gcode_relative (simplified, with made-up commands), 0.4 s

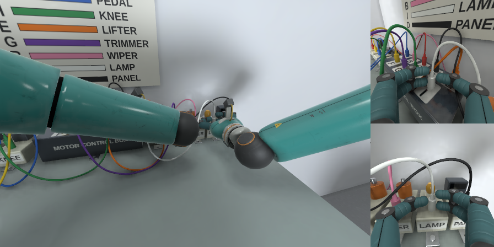R 660 -164 864, 99 5 -11, 6 -99 9, 12, tips 0 -16 129, 12 13 130, -12 14 130. L 631 134 895, 67 74 -11, 74 -67 1, 12, tips 0 15 129, 12 -13 130, -12 -15 131. Base. Head -7 25. Camera 200 -11 1063, 90 -11 -42, -12 -99 0

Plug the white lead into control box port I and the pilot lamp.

T1 G91 G1 X-12.0 Y-0.8 Z2.0 A0.0 B0.0 C0.0 S23.1
T1 M100 (thumb) 0.0 0.0 -1.4
T1 M100 (index) 0.0 -0.5 -0.1
T1 M100 (middle) 0.0 1.4 0.6
T2 G91 G1 X-4.3 Y-4.7 Z5.5 A0.0 B0.0 C0.0 S23.7
T2 M100 (thumb) 0.0 0.4 -0.5
T2 M100 (index) 0.0 -0.4 0.0
T2 M100 (middle) 0.0 -2.7 -0.7
